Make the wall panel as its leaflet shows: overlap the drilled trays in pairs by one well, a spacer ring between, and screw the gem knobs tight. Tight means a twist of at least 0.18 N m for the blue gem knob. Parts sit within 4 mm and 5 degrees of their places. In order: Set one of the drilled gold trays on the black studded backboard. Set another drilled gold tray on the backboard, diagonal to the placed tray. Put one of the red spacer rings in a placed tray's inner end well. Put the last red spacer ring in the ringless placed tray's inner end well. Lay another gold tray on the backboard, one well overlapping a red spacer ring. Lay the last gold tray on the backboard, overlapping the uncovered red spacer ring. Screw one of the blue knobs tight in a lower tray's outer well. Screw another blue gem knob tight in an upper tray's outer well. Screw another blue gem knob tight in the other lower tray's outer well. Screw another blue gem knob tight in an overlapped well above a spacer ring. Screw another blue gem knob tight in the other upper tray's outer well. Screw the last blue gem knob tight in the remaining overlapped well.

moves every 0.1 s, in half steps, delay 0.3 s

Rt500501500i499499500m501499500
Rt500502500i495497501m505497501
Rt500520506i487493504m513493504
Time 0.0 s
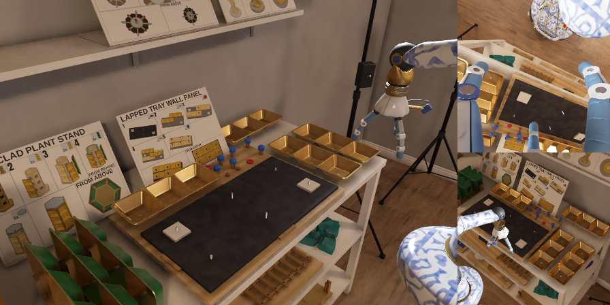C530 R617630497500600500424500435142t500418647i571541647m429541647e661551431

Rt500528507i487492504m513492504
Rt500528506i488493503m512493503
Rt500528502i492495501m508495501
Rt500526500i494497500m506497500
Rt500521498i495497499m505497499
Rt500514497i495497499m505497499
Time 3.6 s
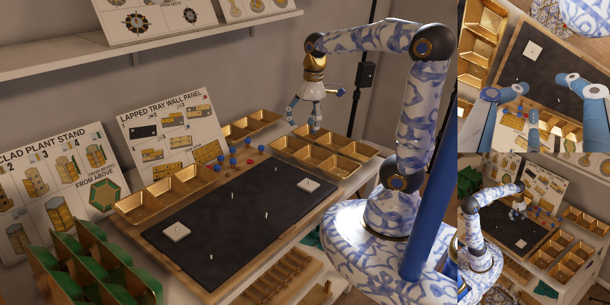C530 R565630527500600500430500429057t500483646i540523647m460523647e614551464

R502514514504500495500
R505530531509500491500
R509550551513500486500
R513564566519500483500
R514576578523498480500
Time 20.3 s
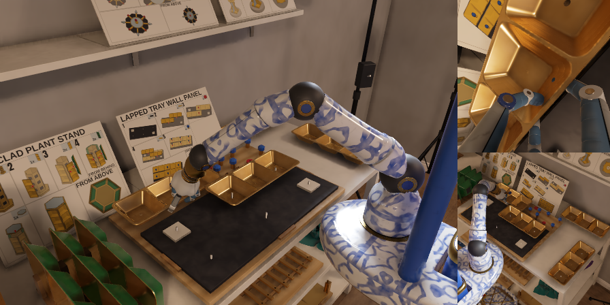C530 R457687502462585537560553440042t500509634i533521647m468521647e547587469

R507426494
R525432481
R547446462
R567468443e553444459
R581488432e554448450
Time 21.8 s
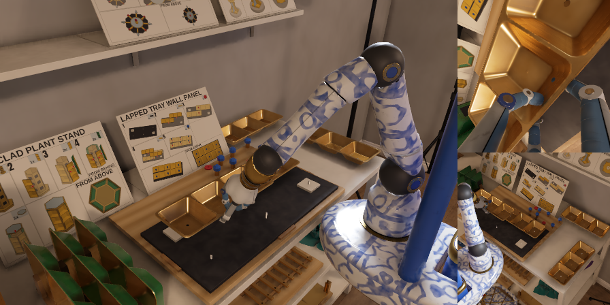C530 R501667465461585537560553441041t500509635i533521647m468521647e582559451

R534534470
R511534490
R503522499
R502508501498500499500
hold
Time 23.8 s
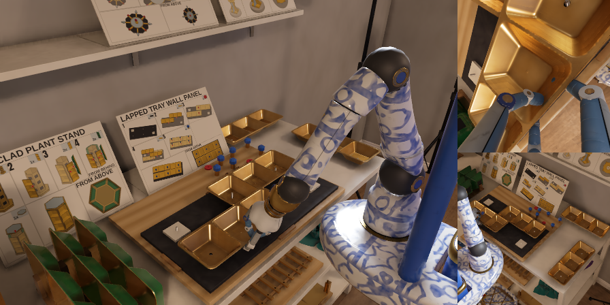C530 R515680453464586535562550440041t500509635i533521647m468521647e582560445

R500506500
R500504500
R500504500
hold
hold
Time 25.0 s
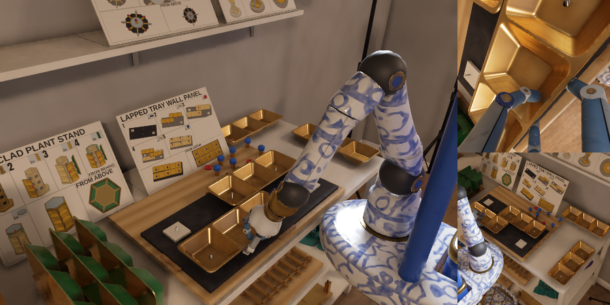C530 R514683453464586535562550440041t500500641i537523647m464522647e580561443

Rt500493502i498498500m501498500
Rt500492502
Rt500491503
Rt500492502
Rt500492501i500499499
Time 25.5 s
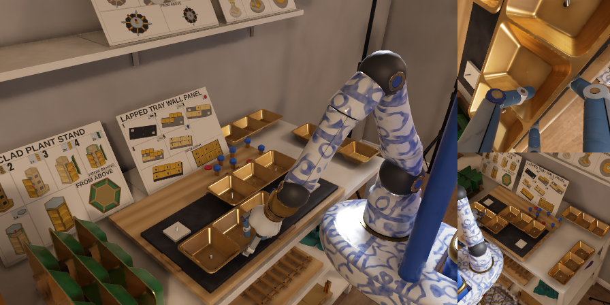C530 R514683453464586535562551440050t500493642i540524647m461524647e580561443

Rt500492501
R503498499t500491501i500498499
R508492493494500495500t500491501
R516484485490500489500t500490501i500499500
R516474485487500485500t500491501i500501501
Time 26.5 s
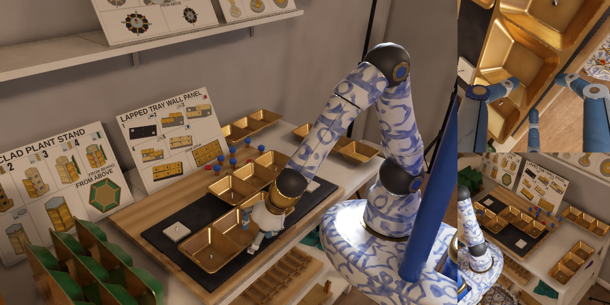C530 R518678449472592527566539436068t500465647i539522647m461523647e584558450

R500480500499500497500
hold
hold
hold
hold
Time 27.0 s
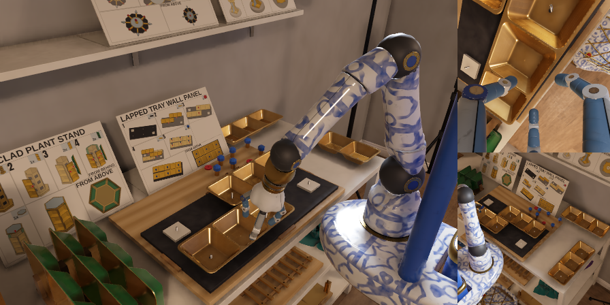C530 R519667449479596520569529433069t500462647i539523647m461523647e592555455

Rt500493501i505503501m496503501
Rt500479503i515509502m485509502
Rt500464501i525514501m475514501
Rt500467499i526515499m473515499
Rt500479497i518510497m482510497
Rt500487497
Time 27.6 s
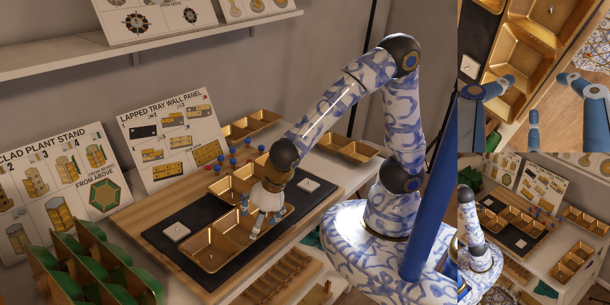C530 R519667449480596520569528433083t500454649i544526648m456526648e591555455

Rt500493498
hold
Rt500501500
R499500502500502500500t500505500i497499500m503498500
R493500519497512501500t500510500i492496500m508496500
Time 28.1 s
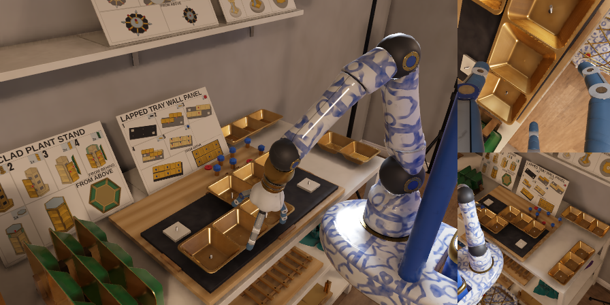C530 R519667449480596520569528433142t500417647i570540647m430540647e591555455

R487500538496526500500t500512500i490494500m511494500
R480502557494538499500t500511500i490494500m510494500
R476504570494548499500t500508500i490494500m510494500
R475504577494552499500t500506500i490494500m510494500
R475502577494552499500t500505500i490494500m510494500
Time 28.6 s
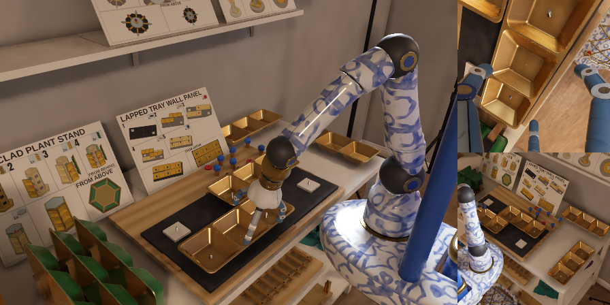C530 R517667453481596520562527426130t500426647i563537647m437536647e590555456

R475502577493550501500t500506500i490494500m510494500
R474502578493552501500t500507500i490494500m510494500e465516514
R474502578492552498500t500508500i490494500m510494499e460518514
R473502576494550499500t500509500i490494496m510494495
R473504576493550501500t500509500i490494491m510494491
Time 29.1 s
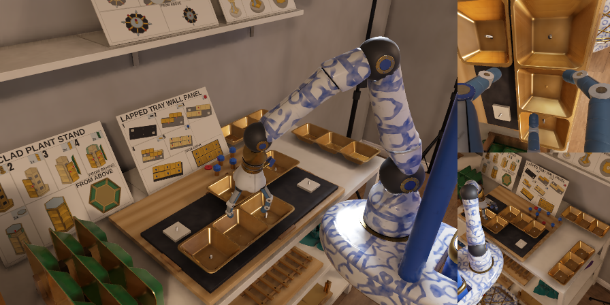C530 R511668472491598520522521405099t500438647i548528647m452528647e582558460

R474504578493552501500t500509500i489494488m511494488
R474504578493552501500t500509498i490494490m510494491
R474502578493552501500t500511492i496498494m504498494
R476502579495552502500t500512489i497498498m503498498
R477504577496550505500t500512488i498499499m502499499
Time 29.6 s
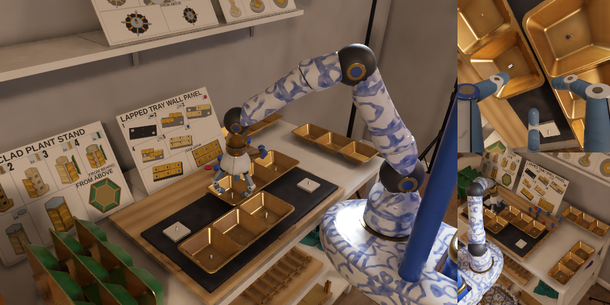C530 R505669493500599514475514404065t500451647i531518639m469518638e571564466

R475504577497550507500t500509495i498499499
R475502577498552508500t500502502i494497497m506497498
R477504577498552508500t500497502i499499500m501500500
R477504577498550508500t500500497
R477504577498550508500t500503496i502501501m498501501
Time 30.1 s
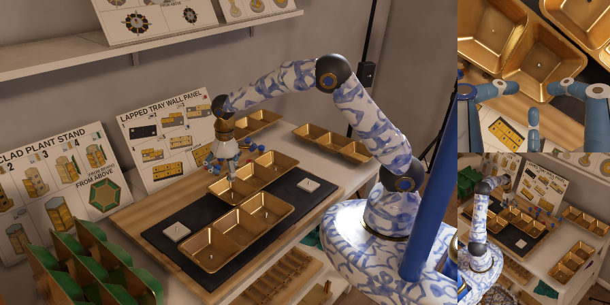C530 R498670514503600508433508426043t500469634i525515633m475514632e562572476

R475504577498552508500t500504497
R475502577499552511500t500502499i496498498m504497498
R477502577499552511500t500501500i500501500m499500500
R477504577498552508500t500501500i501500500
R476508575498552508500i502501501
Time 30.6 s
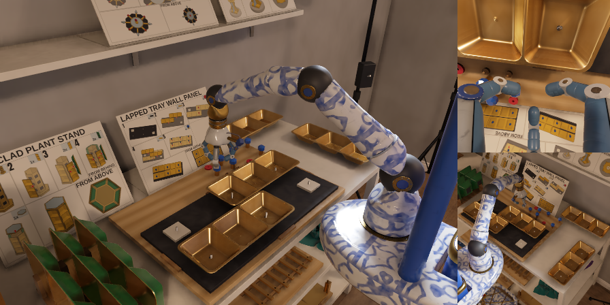C530 R492671534500600505406502466041t500471633i524514632m476514632e555583486

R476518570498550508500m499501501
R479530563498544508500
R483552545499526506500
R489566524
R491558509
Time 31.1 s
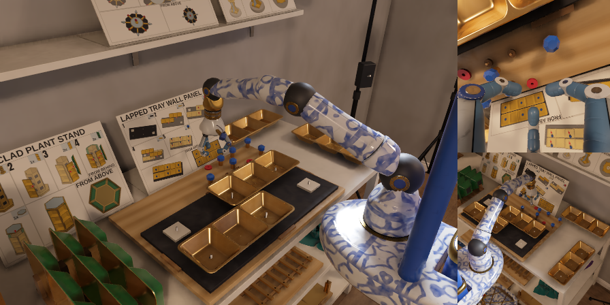C530 R485672554496600505401495513040t500472633i524514632m476514632e549600499

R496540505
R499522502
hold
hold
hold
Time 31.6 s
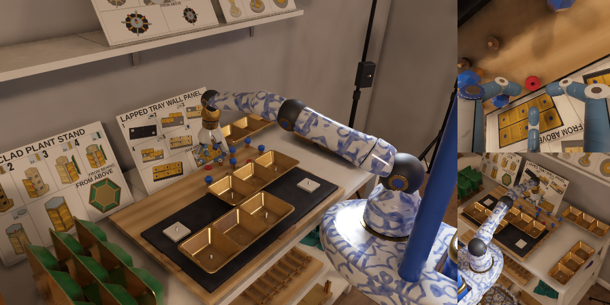C530 R482686561494600505403493525040t500472633i524514632m476514633e547614505

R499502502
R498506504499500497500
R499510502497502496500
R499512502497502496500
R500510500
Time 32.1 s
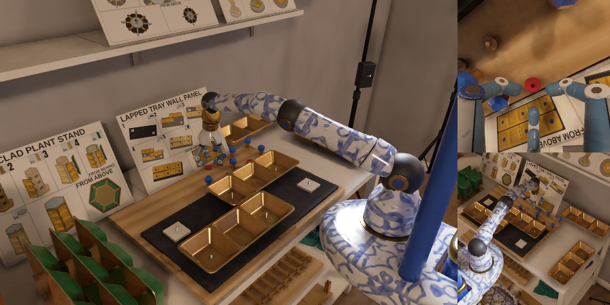C530 R482687561494600505403493525040t500472633i524514632m476514633e547614505

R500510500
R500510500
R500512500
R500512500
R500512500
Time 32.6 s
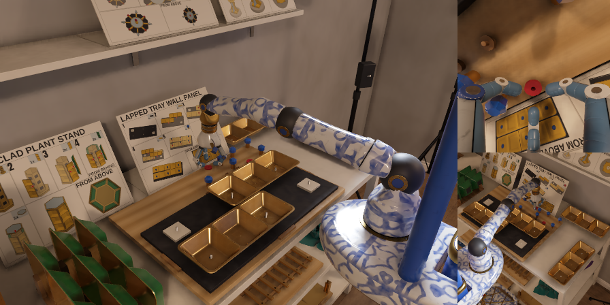C530 R482690561496600503403495526040t500472633i524514632m476514633e547620507

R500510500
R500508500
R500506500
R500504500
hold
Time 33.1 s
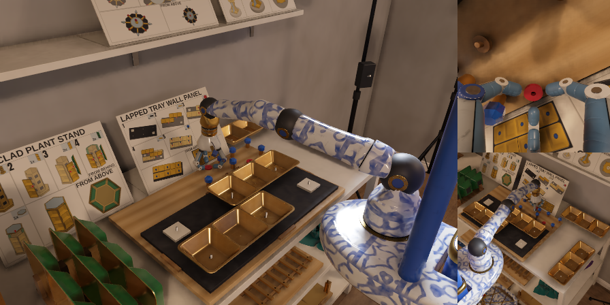C530 R482693561496600503403495525040t500472633i524514632m476514633e547622507

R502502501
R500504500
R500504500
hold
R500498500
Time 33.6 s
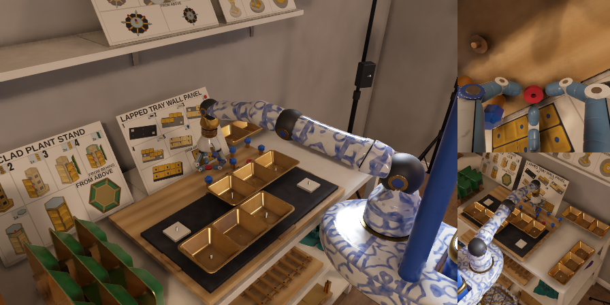C530 R482694561496600503403495525040t500472633i524514632m476514633e547622507

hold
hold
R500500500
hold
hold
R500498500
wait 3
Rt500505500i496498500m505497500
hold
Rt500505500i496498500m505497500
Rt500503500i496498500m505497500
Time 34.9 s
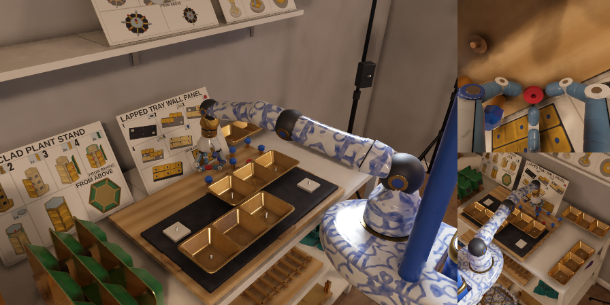C530 R482695561496600503403495525040t500472633i524514632m476514633e547623507

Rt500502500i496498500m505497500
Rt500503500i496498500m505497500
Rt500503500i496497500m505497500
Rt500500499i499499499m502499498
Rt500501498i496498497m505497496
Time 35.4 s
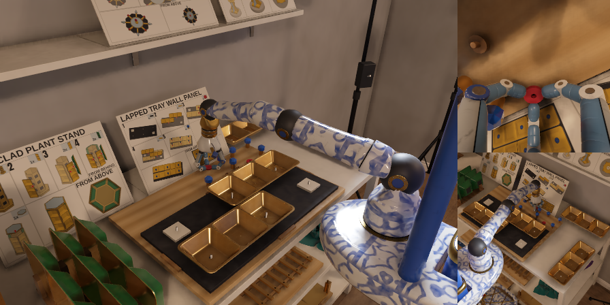C530 R482695561496600503403495525025t500479633i518511633m483510633e547623507

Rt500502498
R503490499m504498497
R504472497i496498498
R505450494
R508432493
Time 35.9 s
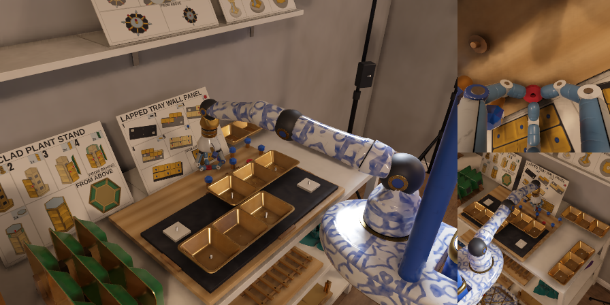C530 R482695561496600503403495525023t500479632i517510632m485509633e547622507

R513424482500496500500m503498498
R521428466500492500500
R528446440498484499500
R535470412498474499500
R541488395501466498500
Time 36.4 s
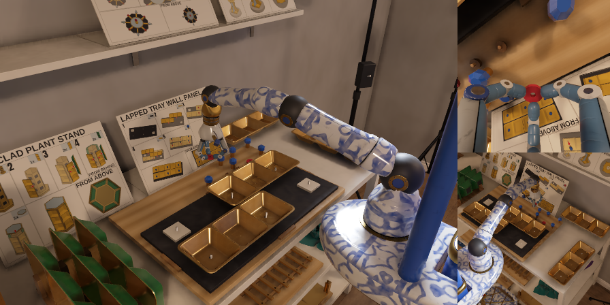C530 R484679558495600503403495524023t500479632i517510632m485509632e548610504

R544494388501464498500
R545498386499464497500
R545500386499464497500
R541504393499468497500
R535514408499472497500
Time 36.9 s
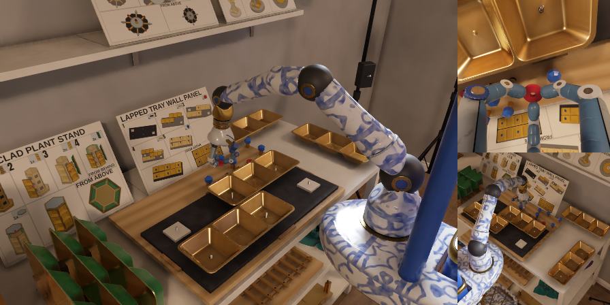C530 R494674533494600502400494497023t500479632i517510632m485509632e556582488

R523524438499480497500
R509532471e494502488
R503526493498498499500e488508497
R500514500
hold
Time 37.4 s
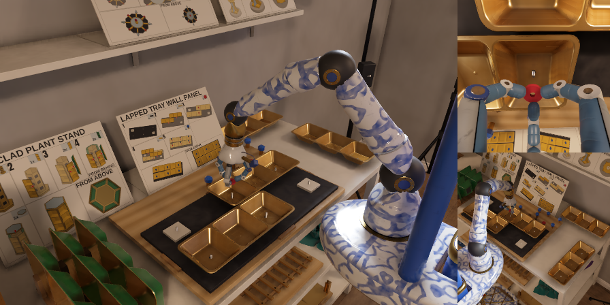C530 R503677510495600501404495473023t500479632i517510632m485509632e565570476

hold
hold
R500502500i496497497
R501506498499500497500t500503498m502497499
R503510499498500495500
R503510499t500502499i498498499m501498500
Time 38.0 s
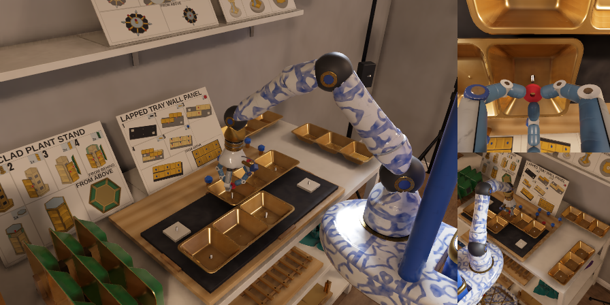C530 R503680510495600501404495473023t500479632i517510632m485509632e564571476

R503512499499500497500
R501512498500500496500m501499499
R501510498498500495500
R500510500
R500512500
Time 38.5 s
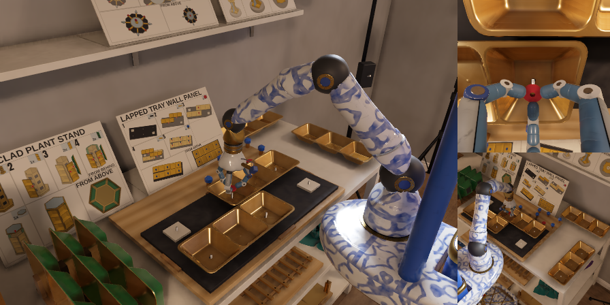C530 R503683510498600500404498473023t500479632i517509632m484508633e562572477

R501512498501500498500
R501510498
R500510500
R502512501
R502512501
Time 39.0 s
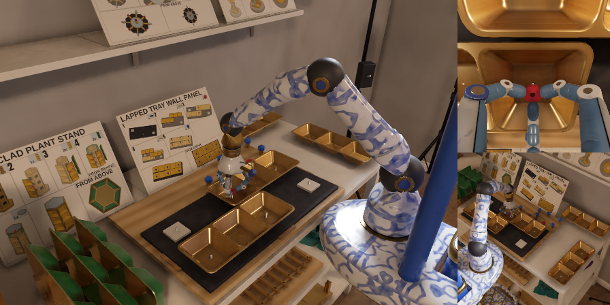C530 R503686509501600499404501473023t500479632i517509632m484508633e560575477

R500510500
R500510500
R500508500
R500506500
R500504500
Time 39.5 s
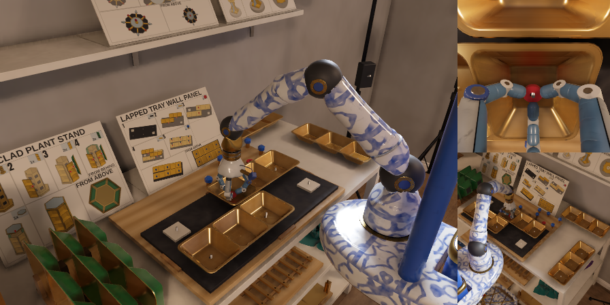C530 R503689509501600499404501473023t500479632i517509632m484508633e558576478

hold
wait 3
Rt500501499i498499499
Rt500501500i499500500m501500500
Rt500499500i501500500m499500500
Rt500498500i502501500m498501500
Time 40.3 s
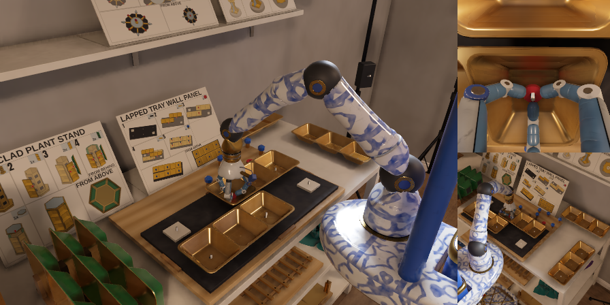C530 R503690509501600499404501473023t500479632i517509632m484508633e558577478

Rt500497500
Rt500497500i503502500m497502500
Rt500497500m497502500
Rt500497500m497502500
R499500502498500499500t500496501m497502501
Ri502502501m497502501
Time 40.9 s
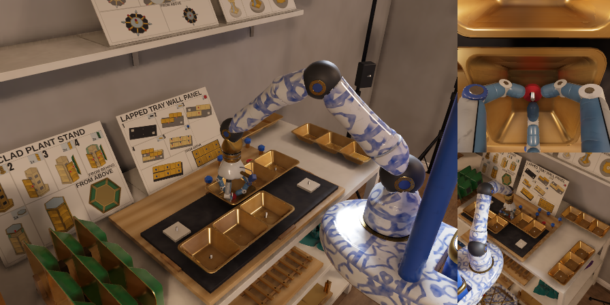C530 R503690509501600499404501473027t500477632i519510632m483509632e558577478

R499496502m497502501
R499480502i502502501m496502501
R501456503t500497501i502502501m497502501
R505434504t500501500m497502500
R506426516t500503500i499500500m500501500
R515438547i499500500
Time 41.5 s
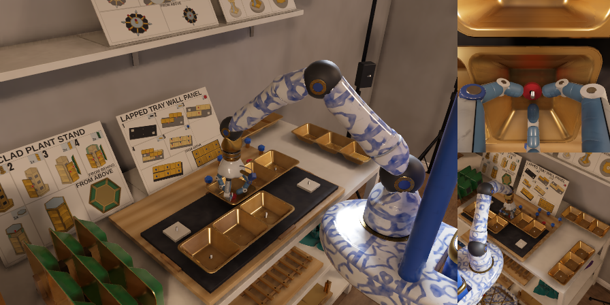C530 R503688510501600499404501473032t500474632i521511632m480510633e558576478

R525458578500500500500
R535478605
R538494617m501500500
R539500623e499524555
R539502623
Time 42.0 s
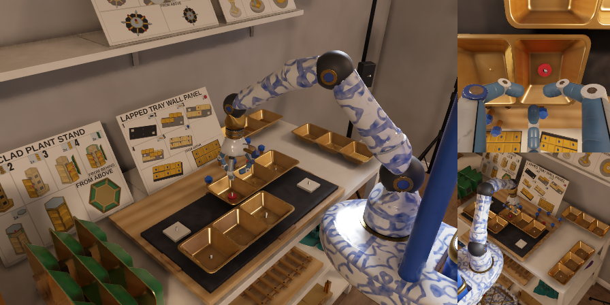C530 R507672519501600499404500473032t500476633i521512633m479512633e565570480

R541500623502500501500
R539502623
R537512613
R531528594
R520552560
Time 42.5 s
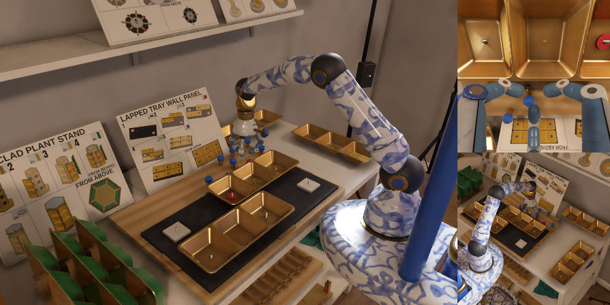C530 R517672551501600498404500473031t500476633i520512633m480512633e566577496

R509568528504500502500
R503562508
R502542501
R500520500
hold
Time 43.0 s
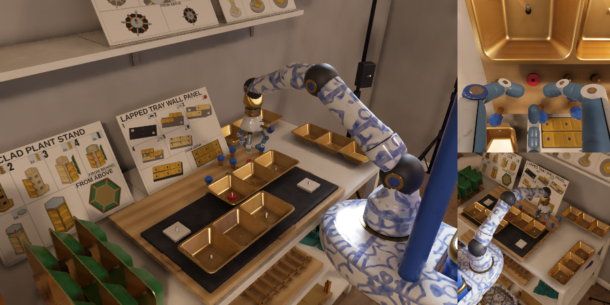C530 R524682572500600499404500473031t500476633i520512633m480512633e566589510

hold
R501500498
hold
R500502500t500497500i503502500m497502500
R500514500t500496500i504502500m496502500
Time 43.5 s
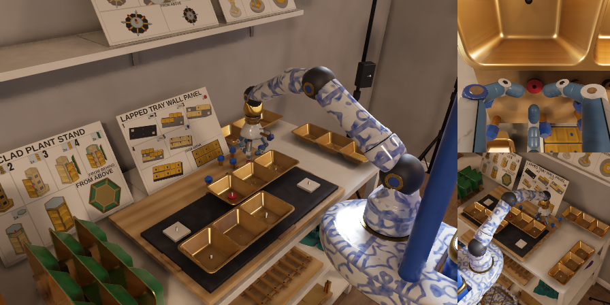C530 R524687572500600500404500473031t500476633i520512633m480512633e565590511

R498526499
R498528499
R501524498
R503520499
R500514500
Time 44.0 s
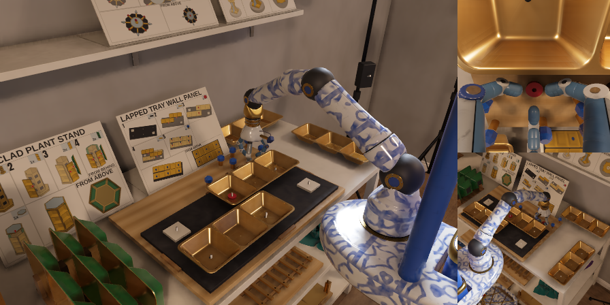C530 R524690572500600500404500473038t500473633i524513633m476514633e565592511

hold
hold
Rt500502500i499500500m501500500
Rt500507500i495498500m504498500
hold
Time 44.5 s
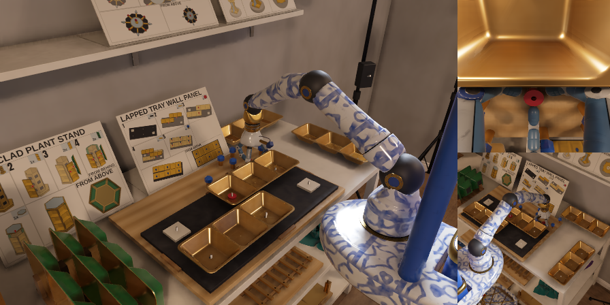C530 R524695572500600500404500473040t500472633i524514633m476514633e564594512

Rt500504500i496497500m504497500
Rt500502500i496497500m504497500
Rt500502500i496497500m504497500
Rt500503500i495498500m505498500
Rt500499499i498499499m502499499
Rt500501498i496498497m504498497
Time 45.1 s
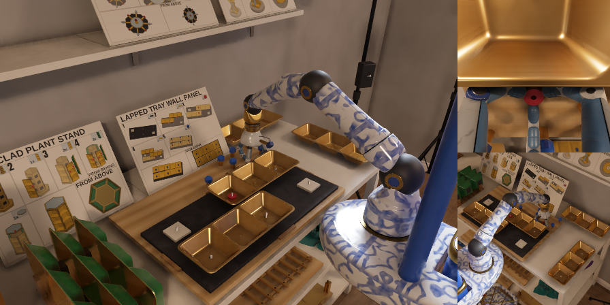C530 R524695572500600500404500473028t500479633i519511633m480511633e564594512

Rm504497496
Rt500504498i495497497m505497497
R500488500
R500472500
R500450500
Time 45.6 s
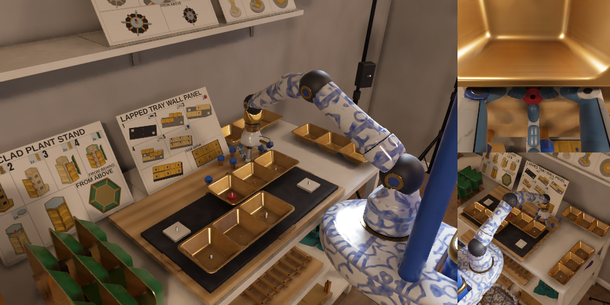C530 R524695572500600500404500473024t500479632i517509632m483509632e564594512

R501432498e507472481
R502424487500498500500
R502430468500492500500
R505448438500480500500
R506472408498468499500
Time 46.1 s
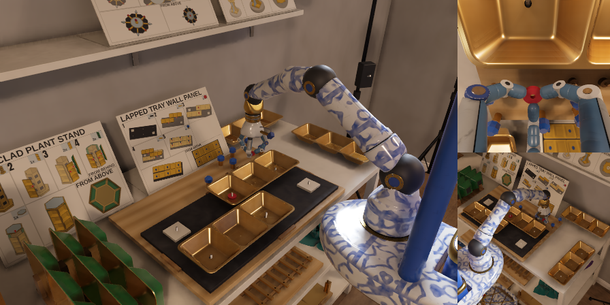C530 R524685572500600500404500473023t500479632i516509632m483510632e565589510

R506488388499462497500
R507496382499460497500
R506498379498458499500
R508500380498458499500
R508500380498460499500t500503499i497496498m503497498
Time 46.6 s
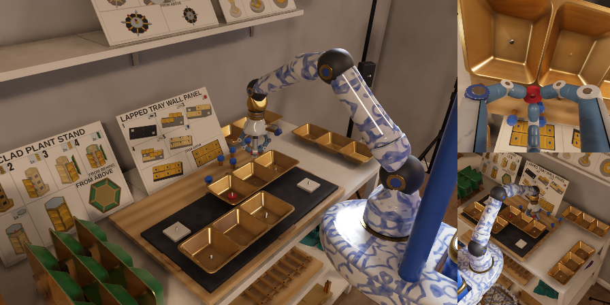C530 R526674550500600500413500450023t500479632i516509632m483510632e571574497

R508500380498460499500
R508500380498460499500
R508500380499460497500
R507500382499460497500
R507500382498460499500
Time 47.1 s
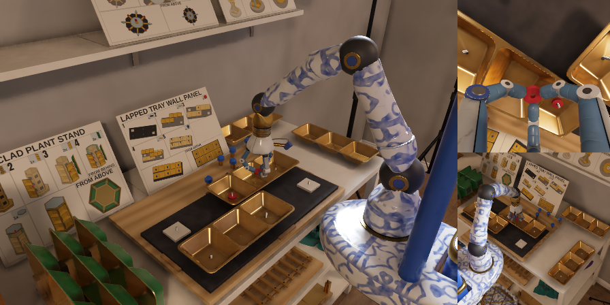C530 R527674518500600500438500422023t500479632i517509632m483509632e580562482

R506506392498464499500
R507518410498470499500
R503528442498480499500
R500532476
R500524496
